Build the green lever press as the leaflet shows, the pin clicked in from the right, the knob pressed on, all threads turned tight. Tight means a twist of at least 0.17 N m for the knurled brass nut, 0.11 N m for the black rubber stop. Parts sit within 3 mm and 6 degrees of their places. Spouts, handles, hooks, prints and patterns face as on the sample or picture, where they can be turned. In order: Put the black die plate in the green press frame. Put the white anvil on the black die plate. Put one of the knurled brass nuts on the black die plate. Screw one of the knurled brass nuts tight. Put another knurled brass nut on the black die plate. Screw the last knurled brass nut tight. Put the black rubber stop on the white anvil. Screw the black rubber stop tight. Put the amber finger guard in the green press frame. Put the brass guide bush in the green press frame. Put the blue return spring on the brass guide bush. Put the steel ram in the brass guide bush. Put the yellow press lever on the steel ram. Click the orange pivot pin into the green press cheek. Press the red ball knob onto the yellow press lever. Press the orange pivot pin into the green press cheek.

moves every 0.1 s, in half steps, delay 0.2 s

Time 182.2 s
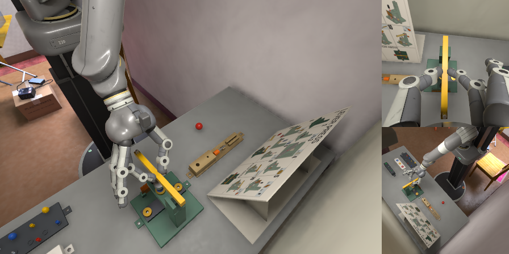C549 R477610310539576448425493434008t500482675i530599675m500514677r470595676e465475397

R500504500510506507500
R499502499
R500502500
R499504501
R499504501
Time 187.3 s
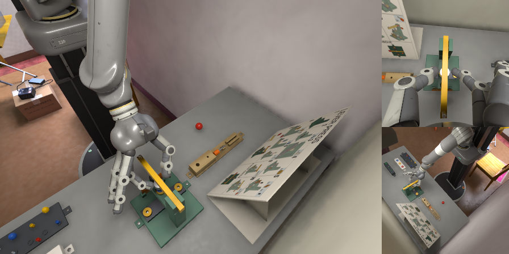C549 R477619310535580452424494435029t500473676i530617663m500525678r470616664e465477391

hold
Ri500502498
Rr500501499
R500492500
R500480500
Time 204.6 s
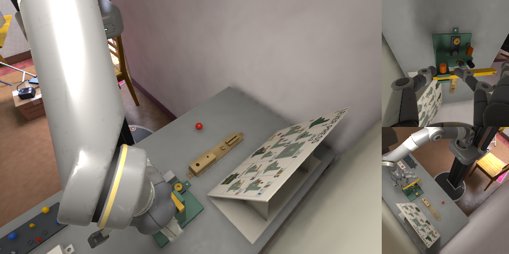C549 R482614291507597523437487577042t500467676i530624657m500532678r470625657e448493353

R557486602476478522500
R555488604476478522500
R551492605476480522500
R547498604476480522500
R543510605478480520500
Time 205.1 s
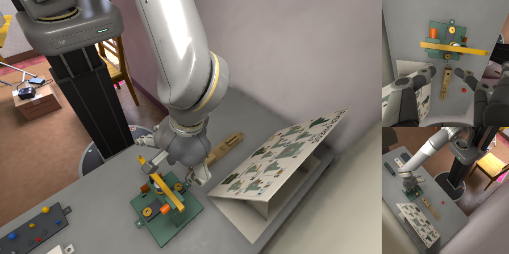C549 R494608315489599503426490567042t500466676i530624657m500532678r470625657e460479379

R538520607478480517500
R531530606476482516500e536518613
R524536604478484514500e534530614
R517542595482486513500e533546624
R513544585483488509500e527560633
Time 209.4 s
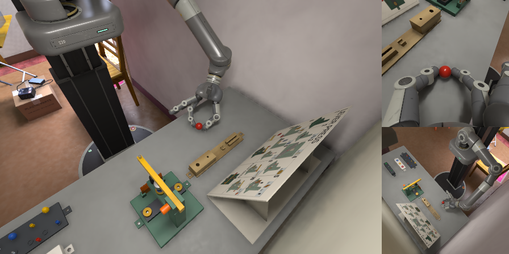C549 R508657391471571436406489531027t500473676i530624657m500523678r470625657e465549484

R500488500t500509497i500492506m500487496r500492506
R499474499t500510497i500492506r500492506e492494511
R496454496i500492506r500492505e482490521
R490436487500498500500i500492505m500487496r500492505e483470523
R475434465500492500500i500492505r500492505e492448517
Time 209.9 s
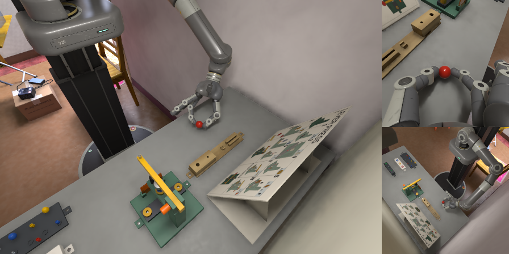C549 R508654391471571436406489531025t500473676i530613666m500522678r470613666e465548485

R458442440499486501500i500492505m500486495r500492505
R447448429499484501500i500492505r500492504
R445448427499482499500r500492504
R445450427499482499500r500493504
R447450426499482501500
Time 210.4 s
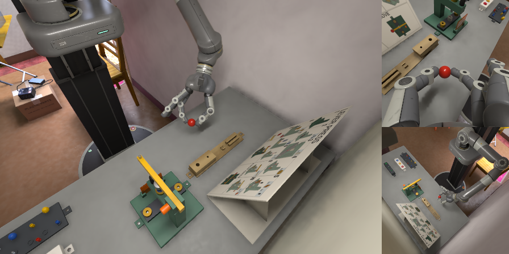C549 R498637378478571433403489521025t500473676i530601674m500522678r470600673e462536489

R447450426499484501500
R447450426500484500500
R447450426500484500500
R445452427497482500500
R445452427497482500500
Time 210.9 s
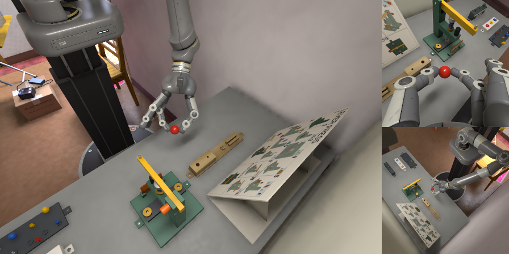C549 R482622355491571430401490503025t500473676i530599675m500522678r470595677e468511477

R448450427500484500500
R448450424500484500500
R448452424500484500500e501408373
R452466434500484500500e498432384
R461484448499486499500
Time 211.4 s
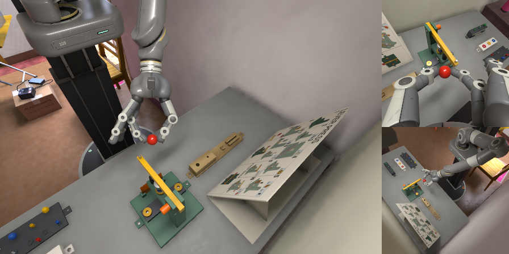C549 R469610337501571429401489488025t500473676i530599675m500522678r470595677e471488453

R478506471
R493518490
R500514500
hold
R500500500
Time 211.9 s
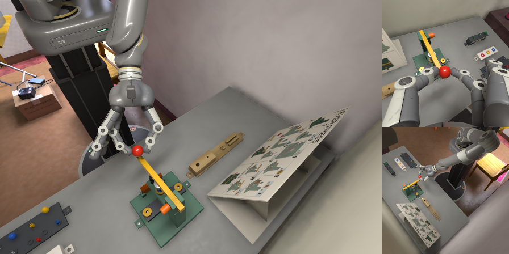C549 R463609328507570429403490480025t500473676i530599675m500522678r470595677e472479432

hold
hold
hold
R500502500
R501506501
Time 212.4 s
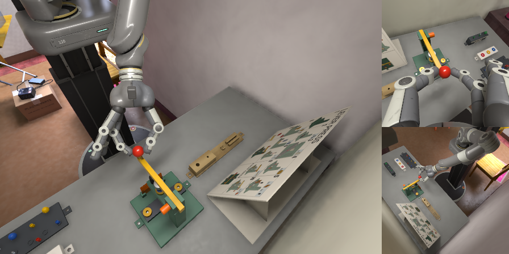C549 R463609328507570429403490480025t500473676i530599675m500522678r470595677e473480432

R501506501
R499506501
R497506500
R500508500
R500508500
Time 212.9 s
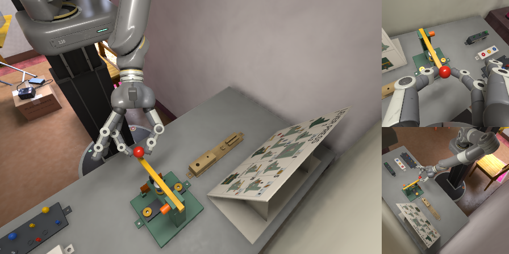C549 R463611328507570429402490480025t500473676i530599675m500522678r470595677e474482432

R500508500
hold
hold
hold
R499504499t500518494i500502498m500476491r500504498
R499506499t500527488i500503498m500462481
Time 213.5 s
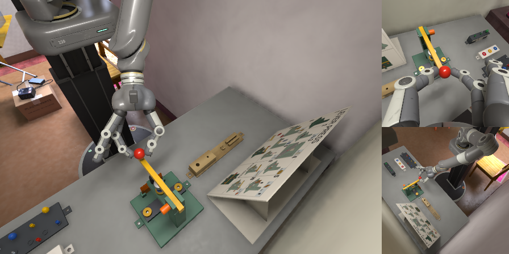C549 R463613328507570429402490480025t500473676i530599675m500522678r470595677e475483431

R499506499t500530486i500500499m500457477r500502499
R499508499t500530486i500497501r500499500
R499512501i500495502
R500514500m500457476r500498501
R500518500
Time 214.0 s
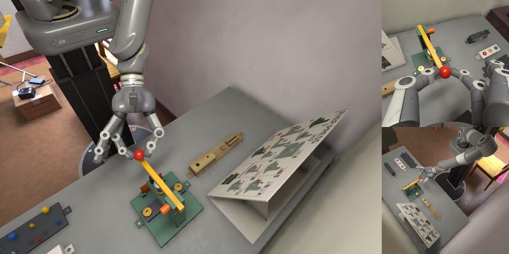C549 R463614327507570429402490480023t500475675i530598675m500521677r470596676e476484430

R500522500
R500528500
R500532500
R500532500
R499532499
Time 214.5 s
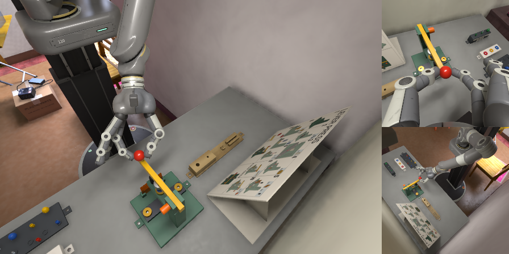C549 R463616328507569428402491481023t500476674i530596676m500522677r470595676e477487430

R497532500
hold
hold
R497522500
R497510500
R497502500
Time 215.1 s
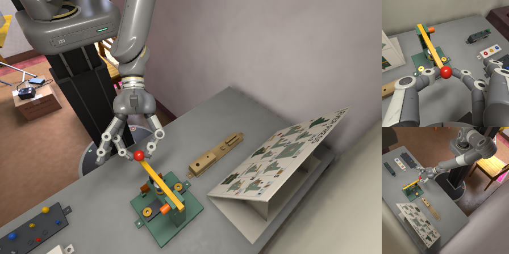C549 R463616328507569428402490481023t500477674i530596676m500523677r470595676e477487430

R497494500
R497492500e494490500
R497492500501500501500e496492504
R499492501e496494504
R499494501e497494503
